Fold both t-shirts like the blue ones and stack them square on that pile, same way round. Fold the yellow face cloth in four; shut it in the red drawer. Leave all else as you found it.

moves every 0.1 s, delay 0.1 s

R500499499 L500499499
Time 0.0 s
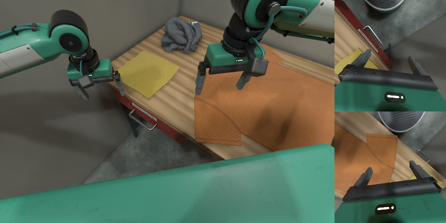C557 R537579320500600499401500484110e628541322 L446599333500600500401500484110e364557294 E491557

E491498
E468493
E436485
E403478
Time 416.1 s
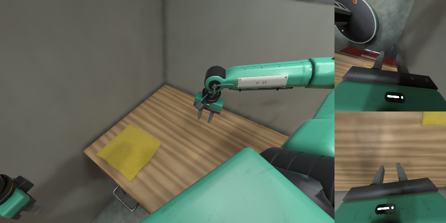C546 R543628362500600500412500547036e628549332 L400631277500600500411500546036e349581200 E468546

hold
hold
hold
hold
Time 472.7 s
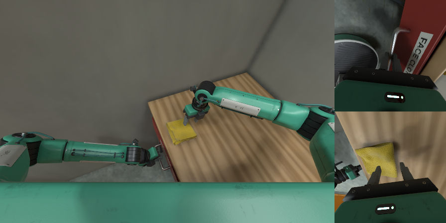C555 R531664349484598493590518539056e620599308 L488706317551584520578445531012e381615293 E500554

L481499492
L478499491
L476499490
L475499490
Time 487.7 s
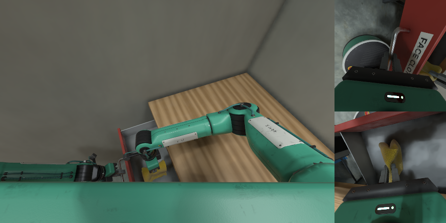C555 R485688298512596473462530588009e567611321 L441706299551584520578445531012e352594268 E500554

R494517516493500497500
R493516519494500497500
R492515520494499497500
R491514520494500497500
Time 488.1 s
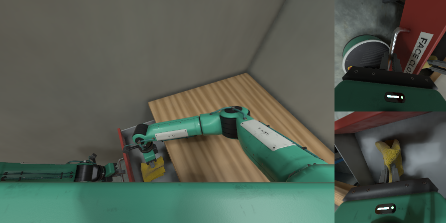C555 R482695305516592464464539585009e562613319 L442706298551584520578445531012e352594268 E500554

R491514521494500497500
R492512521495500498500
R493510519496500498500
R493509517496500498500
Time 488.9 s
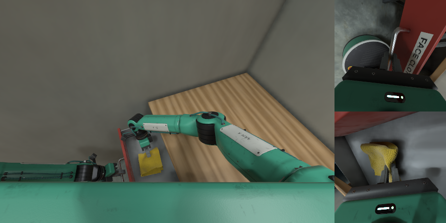C555 R476704321521585452467553578009e540615314 L442706298551584520578445531012e352594268 E500554

hold
hold
hold
R501499499500500500504
R501499499500500500510
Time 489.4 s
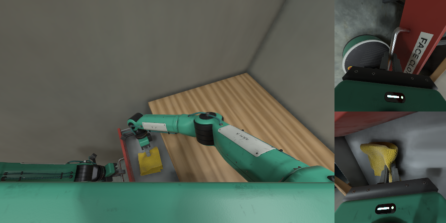C555 R475705321522585452467553578009e539615314 L442706298551584520578445531012e352594268 E500554

R501499500
R501499500501500501500
R500498500
R500497501501501501509
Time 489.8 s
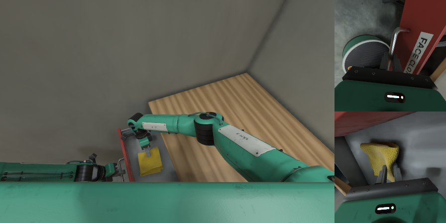C555 R476705321521585453466552578019e539615314 L442706298551584520578445531012e352594268 E500554

R499497501502501501500
R499497502502500501505
R499497503503500502500
R499497505505500503503
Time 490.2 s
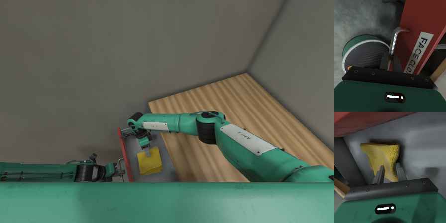C555 R475704323519587455466549580033e541614315 L442706298551584520578445531012e352594268 E500554

R498496507506500503500
R496496510506500503500
R496496510506500503500
R496494510507500503500
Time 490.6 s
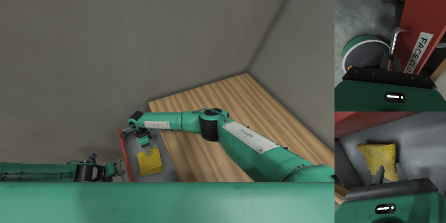C555 R473702326515592463464540584036e544612317 L442706298551584520578445531012e352594268 E500554

R496491510508500503500
R497487509508500503500
R498483507508500503500
R499479505507500503500
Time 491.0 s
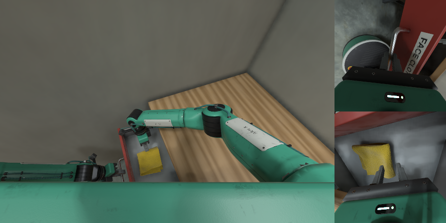C555 R471698331511596474462528588036e548608321 L442706298551584520578445531012e352594268 E500554

R500475502506500503500
R502472500506500503500
R503468497506500503500
R504464495506500502500
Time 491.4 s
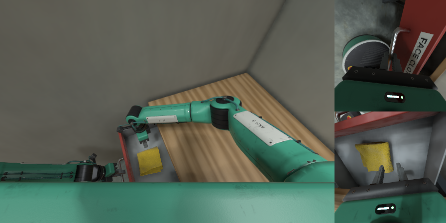C555 R471687332507598484461518591036e555602326 L442706298551584520578445531012e352594268 E500554

R505462494505500502500
R506462494505500502500
R508464494505500502500
R510467493504500502500
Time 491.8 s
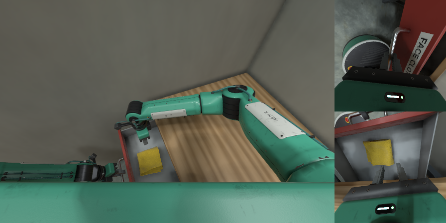C555 R473672330504600491461509592036e561595329 L442706298551584520578445531012e352594268 E500554

R517469491503500501500
R524471489502500501500
R531472487501500501500
R537473486501500500500
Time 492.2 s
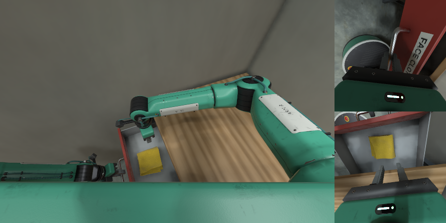C555 R482657325501600497461503592036e575586332 L442706298551584520578445531012e352594268 E500554

R541476486501500500500
R542479486501500500500
R543482486501500500500
R542486486
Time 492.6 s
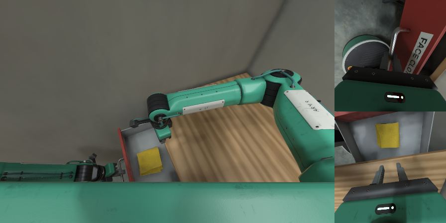C555 R497647320500600499461501592036e588581331 L441706298551584520578445531012e352594268 E500554

R542488486500500500500
R544489487
R545490487
R547491487
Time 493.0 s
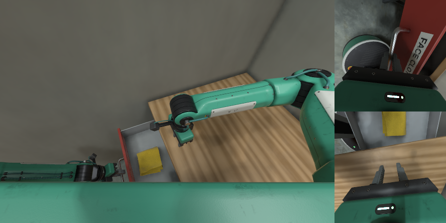C555 R518641314499600500461500592036e612576323 L441706298551584520578445531012e352594268 E500554

R548492487
R549493487
R548494487
R546496488
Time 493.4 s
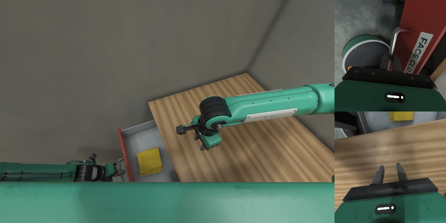C555 R539638308499600500461500592036e633571307 L441706299551584520578445531012e352594268 E500554

R539498490
R532498492
R521499494
R512500497
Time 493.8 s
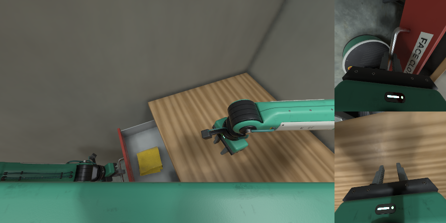C555 R554637305499600500461500592036e646568293 L441706299551584520578445531012e351594268 E500554

R506500499
R502499499
hold
hold
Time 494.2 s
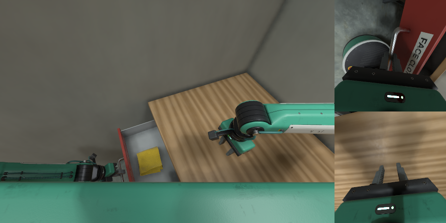C555 R557637304500600500461500592036e647568291 L441706299551584520578446531012e352594268 E500554

hold
hold
hold
R500500500
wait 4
L502500500
L504500501
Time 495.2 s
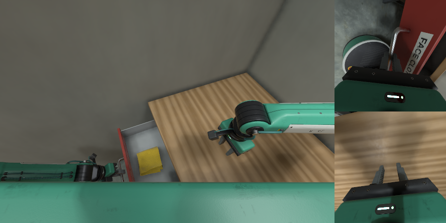C555 R557637304500600500461500592036e647568291 L441706299550584520578446531012e352594268 E500554

L506500502
L509500503
L511500504
L513499505
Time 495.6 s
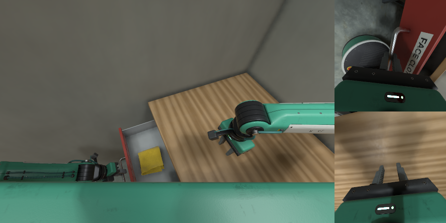C555 R557637304500600500461500592036e647568291 L443706300550584520578446531012e353595269 E500554

L515499506
L518499507
L520499508
L521499508
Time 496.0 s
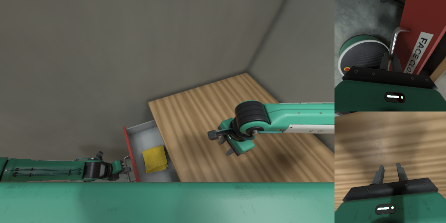C555 R557637304500600500461500592036e647568291 L450706302550584520578446532012e357600274 E500554

L521499508
L522499509
L522499509
L522499509
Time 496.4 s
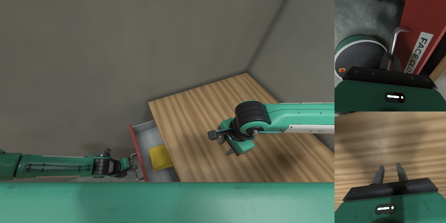C555 R557637304500600500461500592036e647568291 L460706306550584520578446532012e362604279 E500554

L521499508
L521499508
L521499508
L522499509
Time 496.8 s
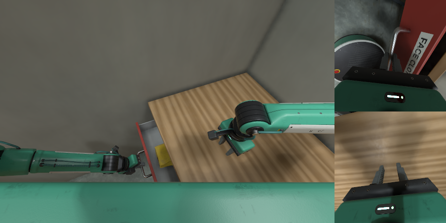C555 R557637304500600500461500592036e647568291 L469706310550584520578446532012e367608284 E500554

L521499509
L521499508
L521499508
L520499508
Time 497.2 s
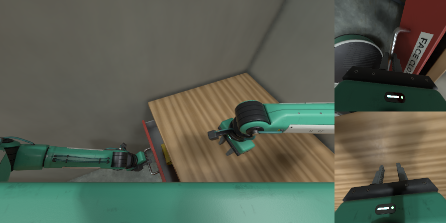C555 R557637304500600500461500592036e647568291 L478706313550584520578446532012e374612289 E500554

L518499507
L515499506
L513499505
L510499504
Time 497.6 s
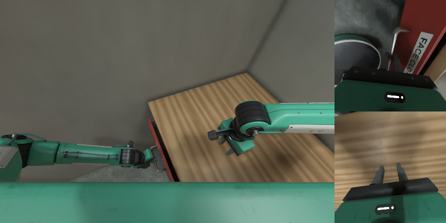C555 R557637304500600500461500592036e647568291 L485706316550584520578446532012e379614292 E500554

L508499504
L506499503
L504499502
L502499501
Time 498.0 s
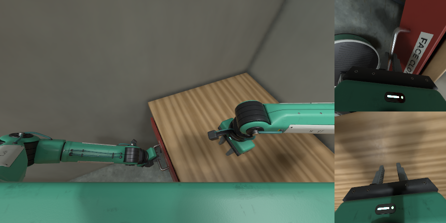C555 R557637304500600500461500592036e647568291 L488706318550584520578446532012e381615294 E500554

hold
hold
hold
L502499501
L503499501
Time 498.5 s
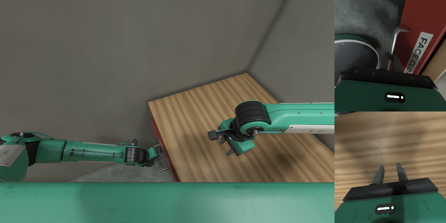C555 R557637304500600500461500592036e647568291 L489706318550584520578446532012e382615294 E500554

L503499501
L503499501
L503499501
L503499501
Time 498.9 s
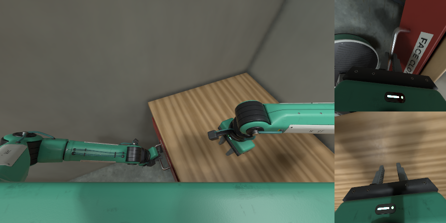C555 R557637304500600500461500592036e647568291 L490706318550584520578446532012e382616294 E500554

L503499501
L503499501
L503499502
L503499502
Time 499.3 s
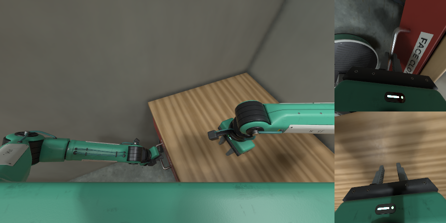C555 R557637304500600500461500592036e647568291 L491706319550584520578446532012e384616295 E500554

L503499502
R499499499 L503499501
L504499502
L505499502
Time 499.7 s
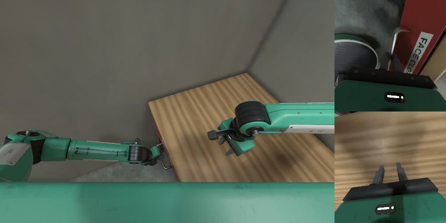C555 R556637304500600500461500592036e647568291 L492706319550584520578446532012e384616296 E500554

L500499499500500500500
L500499500
hold
hold
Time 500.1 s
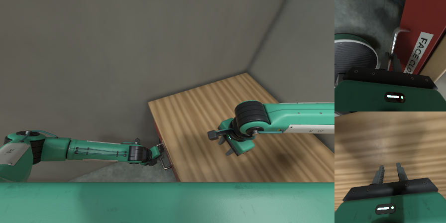C555 R556637304500600500461500592036e647568291 L492706319550584520578446532012e384616295 E500554

hold
hold
L500499499
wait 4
L500499499500500500505
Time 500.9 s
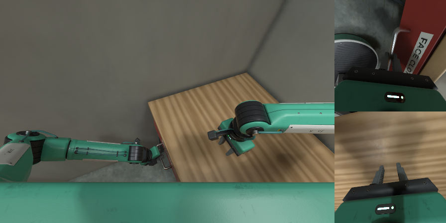C555 R556637304500600500461500592036e647568291 L492706319550584520578446532012e384616295 E500554

hold
L500499499500500500512
hold
L499500499
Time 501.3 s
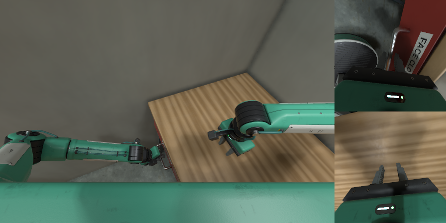C555 R556637304500600500461500592036e647568291 L492706319550584520578446532024e384616296 E500554

hold
L499500499500500500507
L500499500501500499500
hold
hold
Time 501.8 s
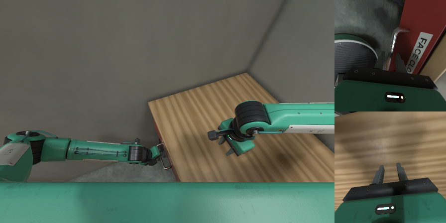C555 R556637304500600500461500592036e647568291 L492706319551584520578445531031e384616295 E500554

L499498499
L499497499
L497494499
L494489497
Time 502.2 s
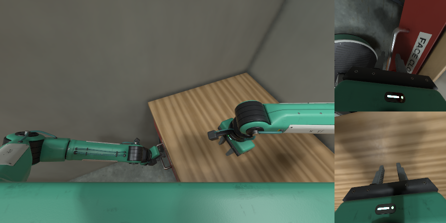C555 R556637304500600500461500592036e647568291 L491705319551584521578445531031e383615295 E500554

L490484495
L487479494
L485476493499499501503
L482475492498499503500
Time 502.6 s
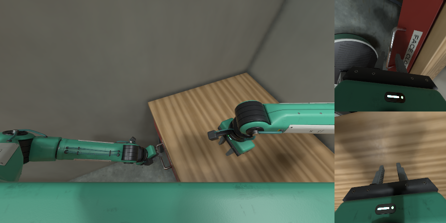C555 R556637304500600500461500592036e647568291 L487698317550584521578446532031e378612294 E500554

L478472489498499505506
L475469486497498506500
L472466484496498507507
L471465484497498507500
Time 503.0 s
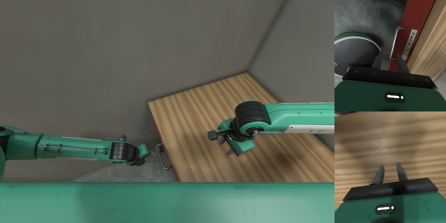C555 R556637304500600500461500592036e647568291 L476683311542589518581455537047e367600292 E500554

L472465485496497507506
L473467487495496508500
L474467491495495508507
L475467495494495509500
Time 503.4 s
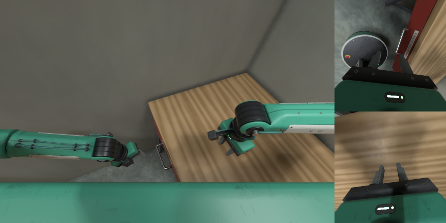C555 R556637304500600500461500592036e647568291 L464668306531594514583466544060e359588288 E500554

L477468497494494509504
L479471499495494508500
L483477500496496506500
L489485501497497504500
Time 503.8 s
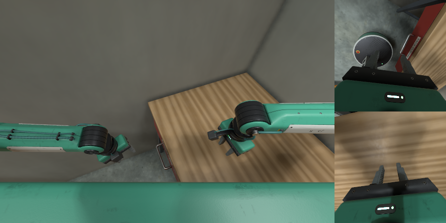C555 R556637304500600500461500592036e647568291 L454655305519598509582479553064e355579287 E500554

L494492500
hold
L500499499500500501503
hold
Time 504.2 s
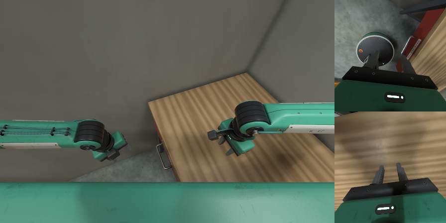C555 R556637304500600500461500592036e647568291 L453653306517598508582482554067e355578287 E500554

hold
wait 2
E493499
E475496
E447493
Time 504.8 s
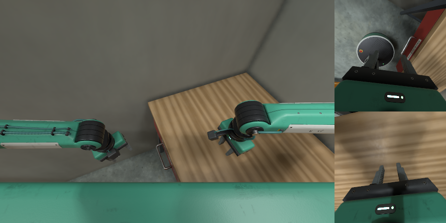C555 R556637304500600500460500592036e647568292 L453653305517598508582482555067e355578286 E500554

E416489
E388485
E365482
E350480
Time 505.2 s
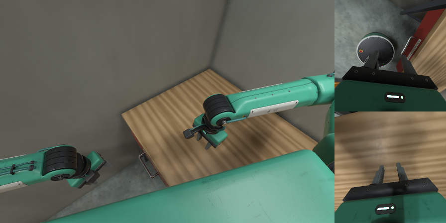C552 R532638317500600500434500575036e622569333 L433654286513598513561482577067e345579238 E482552

E343479
E346480
E357481
E377484
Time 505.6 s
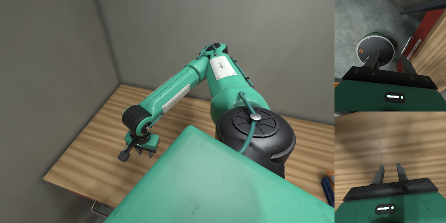C546 R466639314500600500401500510036e521571387 L415656224501598518492482598067e383581129 E439546

E404487
E437492
hold
hold
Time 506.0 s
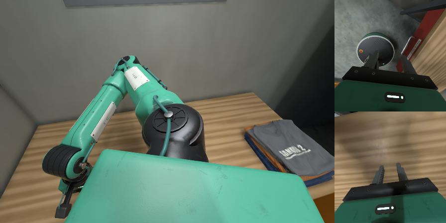C543 R437640294500600500404500472036e460572382 L424657191494598517456482588067e431582092 E417543

hold
hold
hold
hold
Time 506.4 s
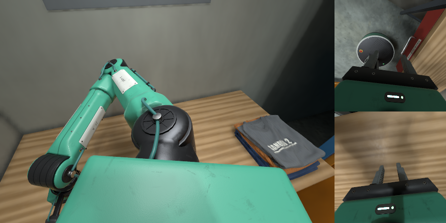C543 R434640291500600500405500467036e453572380 L426657188493598517452482586067e437582089 E414543

hold
hold
hold
hold
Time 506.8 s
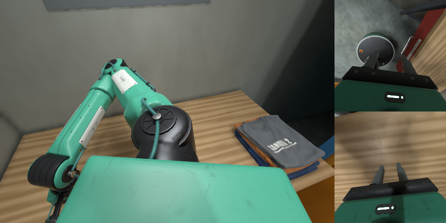C543 R434640291500600500405500467036e453572380 L426657188493598517452482586067e437582089 E414543

hold
hold
hold
hold
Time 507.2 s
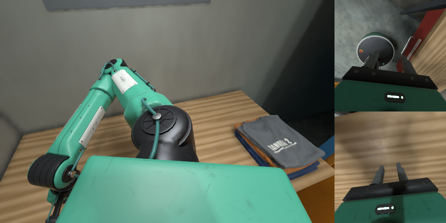C543 R434640291500600500405500467036e453572380 L426657188493598517452482586067e437582089 E414543

done
